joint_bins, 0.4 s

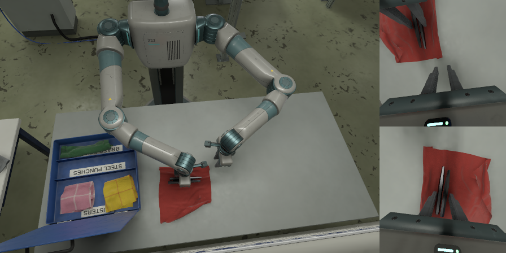R joints 81 4 -91 63 82 -84 -27, 698 40 899, 1 0 -100, 100 -6 1, 40. L joints 84 40 -89 96 88 -84 -37, 639 210 952, 0 -8 -100, -100 5 -1, 29. Torso joints 747. Base. Camera 980 -5 2045, -45 8 -89, 11 99 4

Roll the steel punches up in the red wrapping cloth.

134 140 127 152 134 125 139 70 127 120 127 125 127 128 132 58 128 128 128 128
